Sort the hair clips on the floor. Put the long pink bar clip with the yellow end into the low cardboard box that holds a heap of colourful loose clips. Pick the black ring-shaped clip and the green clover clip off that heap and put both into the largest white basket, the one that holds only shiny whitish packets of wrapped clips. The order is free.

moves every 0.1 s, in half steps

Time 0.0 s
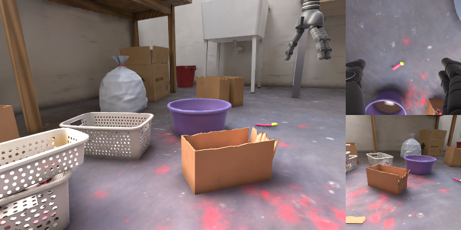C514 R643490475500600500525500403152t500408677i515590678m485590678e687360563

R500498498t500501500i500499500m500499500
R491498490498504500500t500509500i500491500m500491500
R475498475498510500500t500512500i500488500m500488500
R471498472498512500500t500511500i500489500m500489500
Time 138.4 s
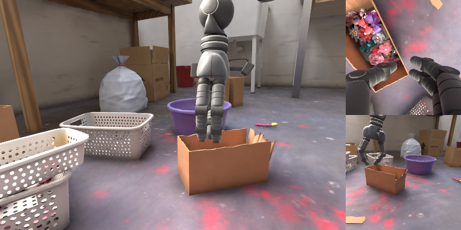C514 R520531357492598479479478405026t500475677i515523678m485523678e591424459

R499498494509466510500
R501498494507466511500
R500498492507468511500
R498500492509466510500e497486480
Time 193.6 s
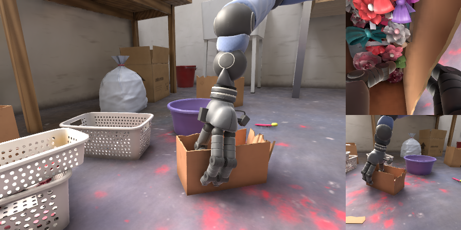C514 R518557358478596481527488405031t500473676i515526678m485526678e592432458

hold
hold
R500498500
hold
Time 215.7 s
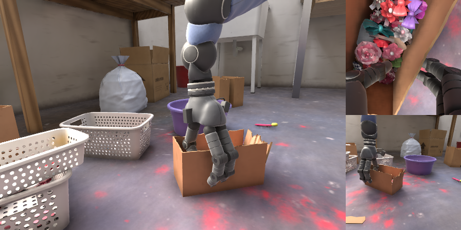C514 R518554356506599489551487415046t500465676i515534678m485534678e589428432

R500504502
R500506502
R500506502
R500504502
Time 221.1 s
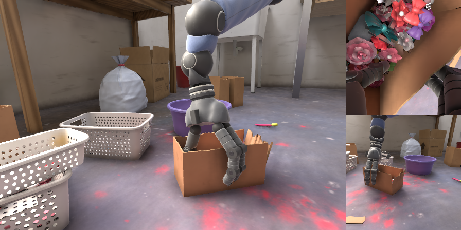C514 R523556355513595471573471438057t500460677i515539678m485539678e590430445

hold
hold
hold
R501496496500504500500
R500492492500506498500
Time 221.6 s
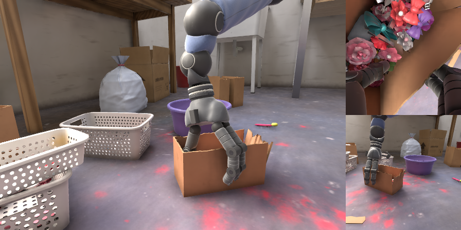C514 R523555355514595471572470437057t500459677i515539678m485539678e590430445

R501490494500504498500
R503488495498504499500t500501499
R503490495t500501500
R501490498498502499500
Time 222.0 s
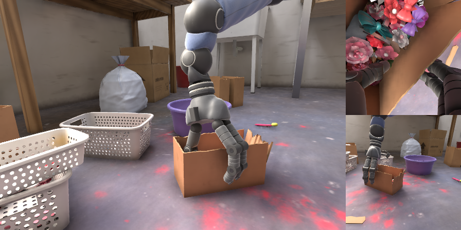C514 R523554353514594469569468435056t500460676i515539678m485539678e590430446

hold
hold
R500498500
Rt500499500
R500496500
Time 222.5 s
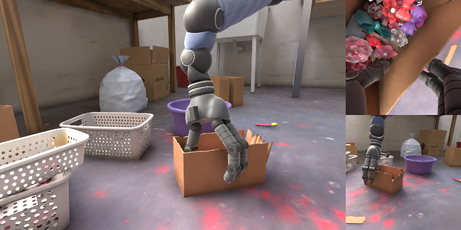C514 R523553353515594468569467435056t500460677i515539678m485539678e590430446

R498492499504506501500e500496492
R496488499507512502500e499490494
R494484499507514502500e499492496
R493484498507516502500e499500496
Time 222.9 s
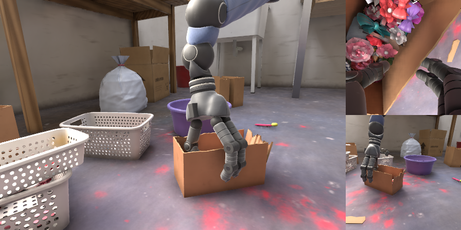C514 R522551353511595471563471428057t500460677i515539678m485539678e590428446

R488490495505518503500
R484494494503522505500
R482494494501524506500
R482492492499524506500
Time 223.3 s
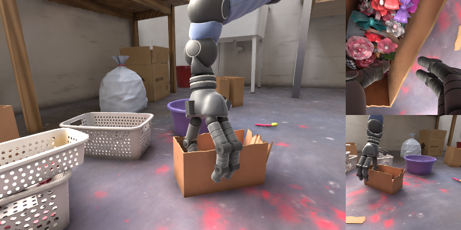C514 R518550352503596472551475418057t500460677i515539678m485539678e590429447

R482492492499522506500
R484492492498520507500
R491496496499514504500
hold
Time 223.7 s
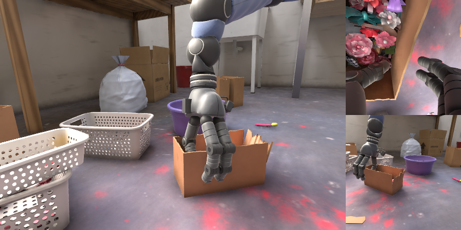C514 R515550351496596471541475412057t500460677i515539678m485539678e590431449

hold
hold
R499500496511504502500
R498504492523508501500
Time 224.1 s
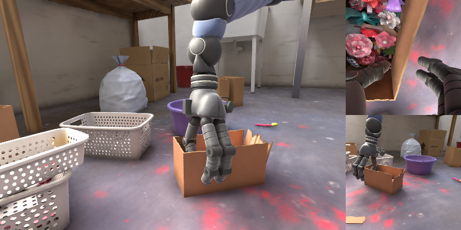C514 R515550350495597476539480410057t500460677i515539678m485539678e590430447

R499504488527510502500
R500504490528512504500
R498504490528512506500
R498504492526512504500
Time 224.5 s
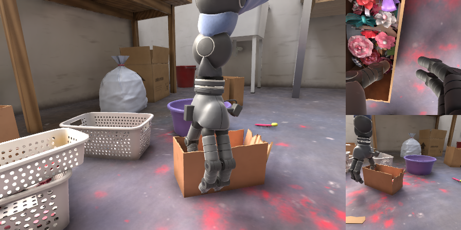C514 R514552349492600496531499405057t500460677i515539678m485539678e589429430

R499500494517508502500
hold
hold
R500496500
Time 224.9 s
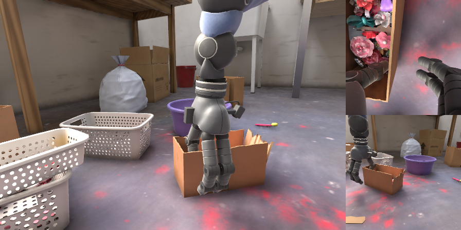C514 R514552349491600502529504404057t500460677i515539678m485539678e589428423

hold
hold
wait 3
R499492504497500488500
R498486507492500477500
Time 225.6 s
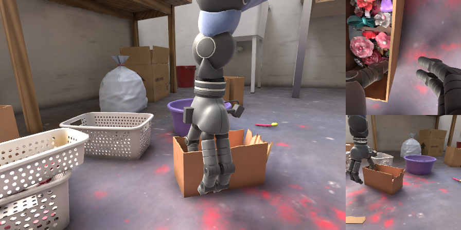C514 R514552349495600501529502404057t500460677i515539678m485539678e589429422

R498486507491500473500e507512445
R498486509491500471500e510510423
R499486506491500473500e515514408
R499490506492500477500e522532386
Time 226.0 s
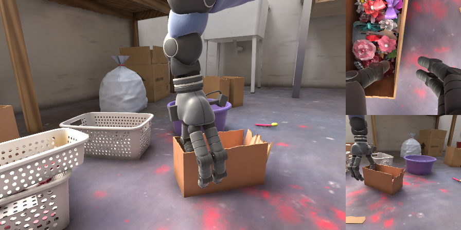C514 R514550351516599493528489405057t500460677i515539678m485539678e591430408

R499488502494500483500e526538389
R500488498e518528430
Re507516471
R504498501
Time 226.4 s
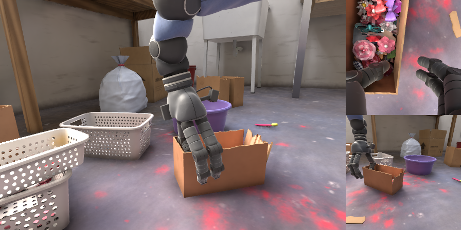C514 R513548351523597490527484405057t500460677i515539678m485539678e594434395

hold
hold
hold
R505496503
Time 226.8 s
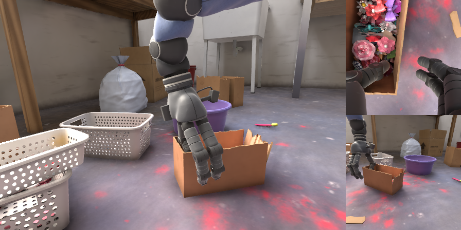C514 R513549350523597491527484405057t500460677i515539678m485539678e594434395

R507496502
hold
R504498501
hold
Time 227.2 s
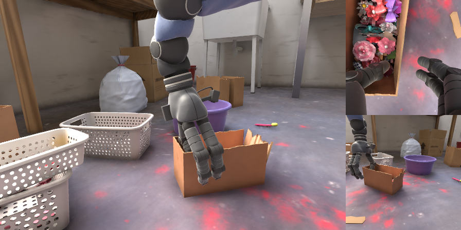C514 R514549351523597491527484405057t500460677i515539678m485539678e594433396

R504496501
R505498503500498500500
R512504507497492503500
R517506510489484507500
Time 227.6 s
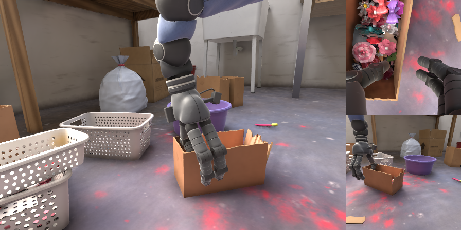C514 R515550352522597490531483407057t500460677i515539678m485539678e593433401

R516502515486480510500
R520504514484478512500
R520506516482476512500
R521506518482476512500
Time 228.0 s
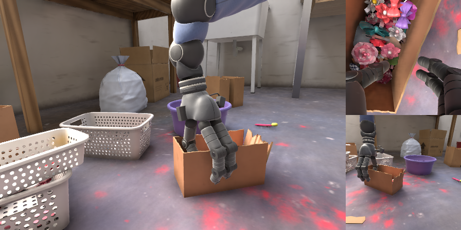C514 R519552355516597483549477416057t500460677i515539678m485539678e589430427

R518508514484480512500
R510510506
R502508501
R500504500
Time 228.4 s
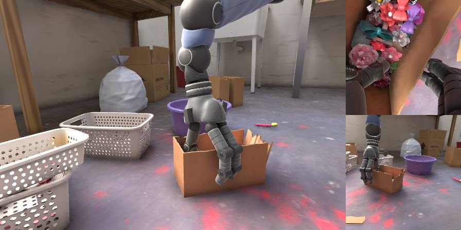C514 R521554356513597479556475421057t500460677i515539678m485539678e589431438

R500498502
hold
R502496500
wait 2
R500498498
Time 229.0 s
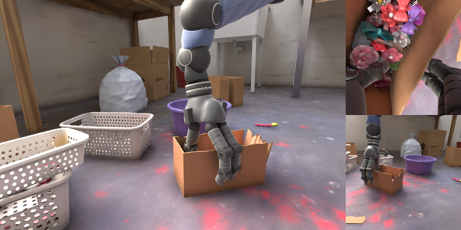C514 R521554356514597478555474421057t500460677i515539678m485539678e589431439

R499496496
R499496496
hold
hold
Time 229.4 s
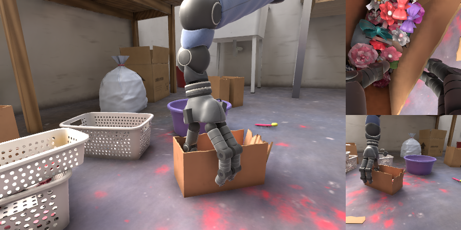C514 R521554355514597478555474421057t500460677i515539678m485539678e589431438

hold
R500498500
R500500500
R502502500
R500502502
